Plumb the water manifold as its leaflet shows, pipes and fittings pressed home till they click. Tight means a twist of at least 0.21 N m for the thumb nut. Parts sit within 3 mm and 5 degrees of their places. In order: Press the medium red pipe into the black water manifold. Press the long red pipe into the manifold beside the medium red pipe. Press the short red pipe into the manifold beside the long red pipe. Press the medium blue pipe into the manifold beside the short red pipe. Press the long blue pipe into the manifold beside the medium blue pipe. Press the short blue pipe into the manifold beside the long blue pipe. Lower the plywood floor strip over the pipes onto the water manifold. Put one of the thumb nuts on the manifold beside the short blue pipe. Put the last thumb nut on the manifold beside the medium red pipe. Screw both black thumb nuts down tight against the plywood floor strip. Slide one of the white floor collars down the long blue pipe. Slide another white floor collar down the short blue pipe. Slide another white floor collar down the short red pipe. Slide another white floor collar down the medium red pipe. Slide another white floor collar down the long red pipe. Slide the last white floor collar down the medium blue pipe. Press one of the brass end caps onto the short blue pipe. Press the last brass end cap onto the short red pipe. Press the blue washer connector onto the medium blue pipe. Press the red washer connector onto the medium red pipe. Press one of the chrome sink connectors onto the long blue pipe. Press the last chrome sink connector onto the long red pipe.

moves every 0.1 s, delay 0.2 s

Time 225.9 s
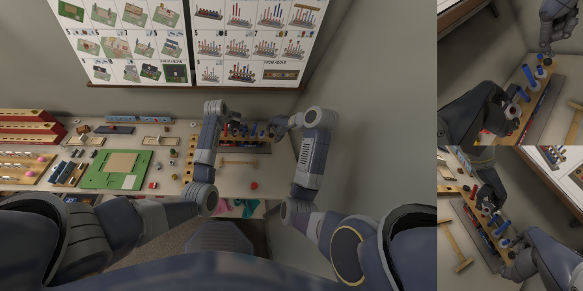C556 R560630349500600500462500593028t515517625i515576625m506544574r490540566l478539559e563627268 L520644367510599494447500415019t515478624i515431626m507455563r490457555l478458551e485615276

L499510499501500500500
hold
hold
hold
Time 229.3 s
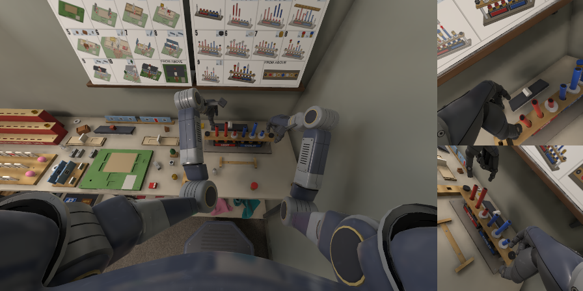C556 R560630349500600500462500593028t515517625i515576625m506544574r490540566l478539559e563627268 L491629373523597501487504401038t515490625i515417626m506456574r490460566l478461559e483615279

L465532524500483496500
L467532526500483496500
L470533527500483496500
L472534528501484496500
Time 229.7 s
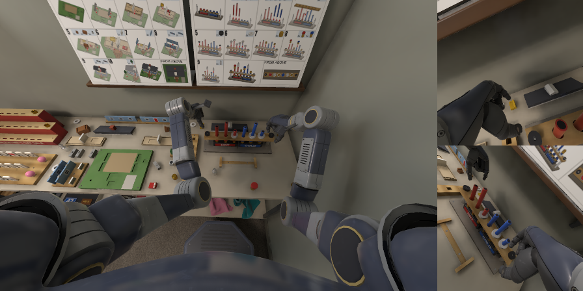C556 R560630349501600500462500593028t515517625i515576625m506544574r490540566l478539559e563627268 L475643385529596506514502401039t515490625i515417626m506456574r490460566l478461559e479615282

L473535529501483496500
L476534528501484496500
L480531527501485496500
L485525521501489497500
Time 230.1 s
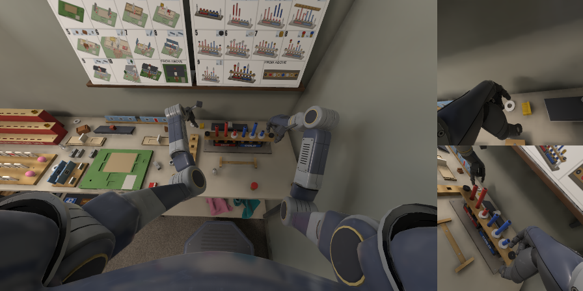C556 R560630349501600500462500593028t515517625i515576625m506544574r490540566l478539559e563627268 L464659398533594513538500407039t515490625i515417626m506456574r490460566l478461559e474612290

L491515514501495499500
L496507507
hold
hold
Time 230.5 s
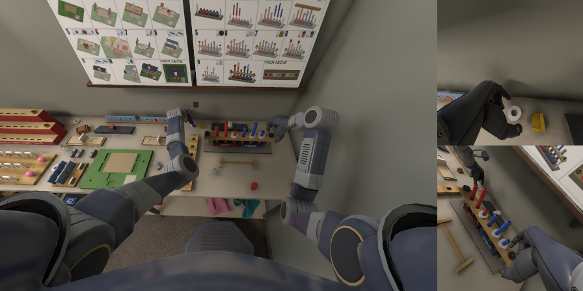C556 R560630349501600500462500593028t515517625i515576625m506544574r490540566l478539559e563627268 L459666405534593517547499412039t515490625i515417626m506456574r490460566l478461559e469608296

hold
hold
L499505498t500494500i500505500
L499510498500500501500
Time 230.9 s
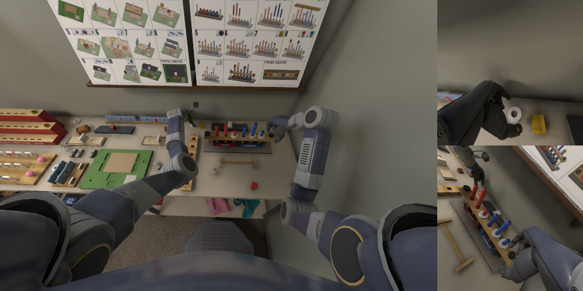C556 R560630349501600500462500593028t515517625i515576625m506544574r490540566l478539559e563627268 L459667405533593517547500412039t515490625i515417626m506456574r490460566l478461559e469608297

L499511498t500495500i500505500
L500509498t500496500i500505500
L500506498t500496500i500506500
L499502499t500496500i500506500
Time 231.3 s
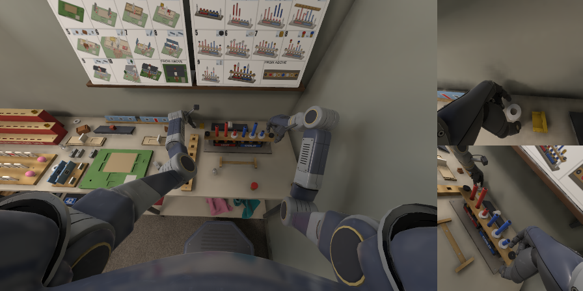C556 R560630349501600500462500593028t515517625i515576625m506544574r490540566l478539559e563627268 L459671405533593517547500412029t515484625i515423626m506456574r490460566l478461559e467608297

Lt500495500i500506500
Li500506500
Lt500494500i500506500
Lt499493500i500506500
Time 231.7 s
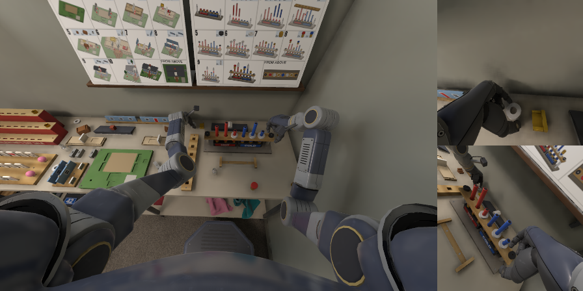C556 R560630350501600500462500593028t515517625i515576625m506544574r490540566l478539559e563627268 L459672405533593517547500412024t516482625i515430626m506456574r490460566l478461559e467608297

Lt499497499i500502499
Lt500493498i501506498m500500499r500500499
L500500498t500488497i501510497m500500497r500500497l501500498
L500491496t500485497i501511497e507499498
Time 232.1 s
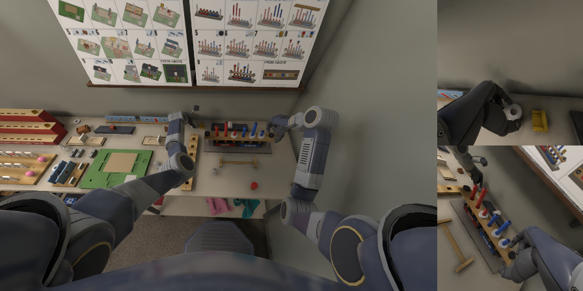C556 R560630350501600500462500593028t515517625i515576625m506544574r490540566l478539559e563627268 L459672405533593517547500412022t516482625i515433625m506456574r490460566l478461559e467608297

L502479493500502500500t500488498i501510498m500500497r500500497l501499497
L506466485500506500500t501493499i501506499m500500497r500500497
L511459476500509500500m500500497r500500497l500500498
L515457471500511500500t501492499i501508498m500500497r500500497l500500498
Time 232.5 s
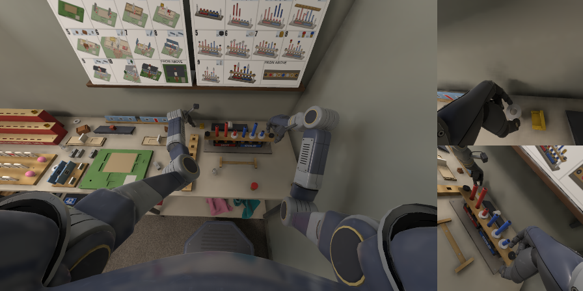C556 R560630349501600500462500593028t515517625i515576625m506544574r490540566l478539559e563627268 L460664401533593516543500410020t515480624i515433625m506456570r490460562l479460556e472610293

L518457470500512500500t501491499i501509498m500500497l500500498
L521459470500513499500t500490499i501510498m500500497r500499498l500499498
L524462470499512499500t500488498i501511497m500500497r500499498l500499498
L528464470499512500500t501487498i501512497m500500497l500499498e512500490
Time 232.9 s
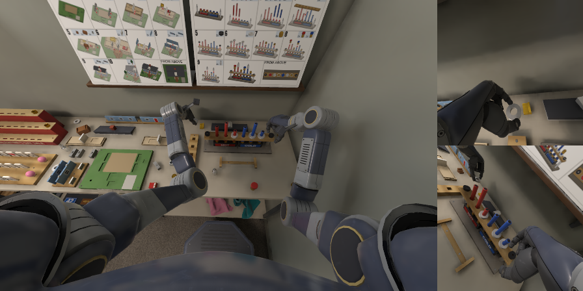C556 R560630349501600500462500593028t515517625i515576625m506544574r490540566l478539559e563627268 L467647391535593512530501404020t515480624i515433625m506456567r490460559l479460554e476613287

L531466470499512500500m500499498r499499498l500499498e513499491
L535471471499512499500e511500491
L538476472499512499500r500499499e510500490
L539486476500511500500e509501489
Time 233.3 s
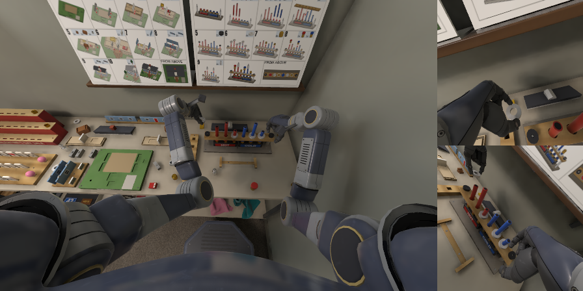C556 R560630349501600500462500593028t515517625i515576625m506544574r490540566l478539559e563627268 L482630376537593504510500400020t515480625i515433625m506455563r490458557l478458551e482615279

L536495481500509500500e507502489
L523503488499506499500t501489498i502510498m500500499r499499499
L510506495t501493499i501507499r499499500
L502505498500500500500t501494499i501506499m500501502r500500501l501500501
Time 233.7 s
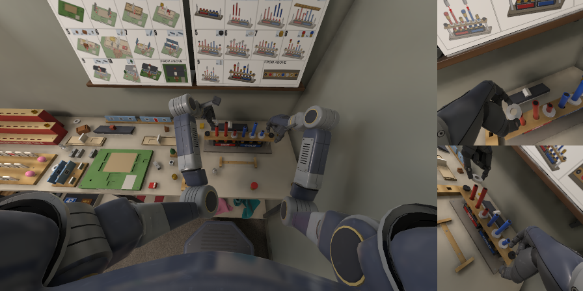C556 R560630350500600500462500593028t515517625i515576625m506544574r490540566l478539559e563627268 L496627368537593499497500400021t515480625i515433625m506455563r490458556l478458551e485616274

Lm500501503r500500502l501501502
Lr500501502
Lm500500502
L499500499
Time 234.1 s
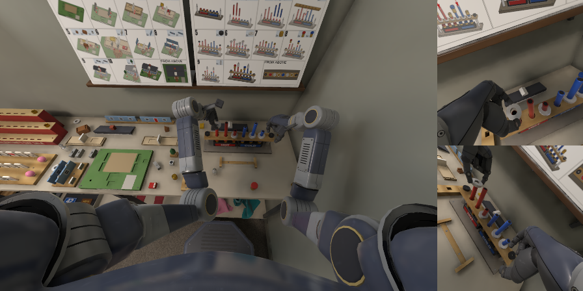C556 R560630350501600500462500593028t515517625i515576625m506544574r490540566l478539559e563627268 L497629367537593499497500400021t516480625i515432626m506456565r490458558l479459553e485616273

L499502500499500499500
L499504501
L499505500
L499506499
L499506499
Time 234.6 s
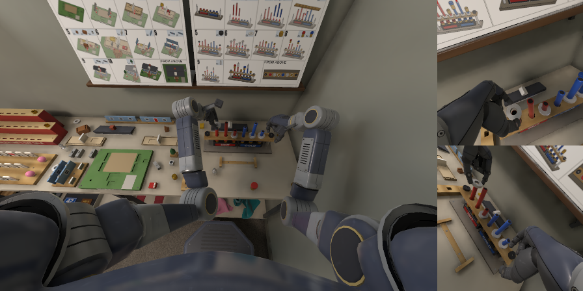C556 R560630349501600500462500593028t515517625i515576625m506544574r490540566l478539559e563627268 L497630368538593498497499400021t516480625i515432626m506456566r490458558l479459553e485617273

L499506499
hold
hold
hold
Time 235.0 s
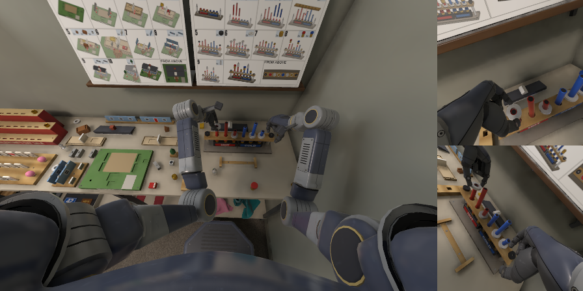C556 R560630349500600500462500593028t515517625i515576625m506544574r490540566l478539559e563627268 L497633368538593498497499400021t516480625i515432626m506456566r490458558l479459553e484617273

L499507499
L499516499
L500524499
L500528499
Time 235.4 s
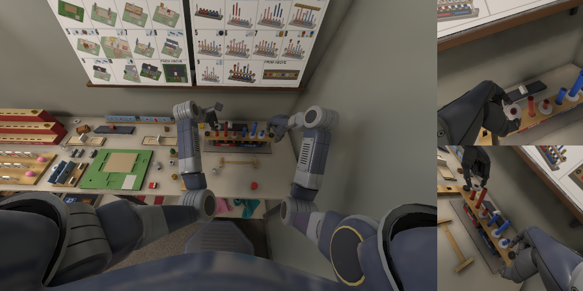C556 R560630349500600500462500593028t515517625i515576625m506544574r490540566l478539559e563627268 L497635368538593498497499400021t516480625i515432626m506456566r490458558l479459553e483619271

L499526499
L499519499
L500509498
L500502498
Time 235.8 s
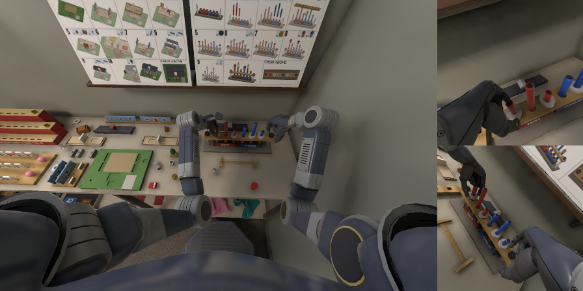C556 R560630349501600500462500593028t515517625i515576625m506544574r490540566l478539559e563627268 L497647368538593498497499400021t516480625i515432626m506456566r490458558l479459553e480622268

Li501507498r500500501l500500501
Lt501493499i501508498
Lt500496500i500505499r500499500
Lt500499500i500502500r500500499l500500499
L499499499t500501500i500499500
